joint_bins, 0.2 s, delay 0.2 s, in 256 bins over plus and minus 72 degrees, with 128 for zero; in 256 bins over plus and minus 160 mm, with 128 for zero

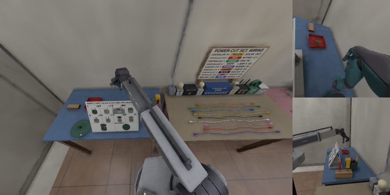R joints -48 98 185 9 -61 -14, 537 593 307, 0 1 -100, 50 87 1, 25, tips 16 18 106, 16 78 105, 6 37 87, -9 31 78, -18 32 70. Torso joints 717. Base. Camera 28 192 893, 62 17 -77, 27 -96 0

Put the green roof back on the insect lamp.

121 128 131 125 129 133 56 128 128 128 128 127 127 128 128 128 128 128 128 128 129 128 128 128 128 128
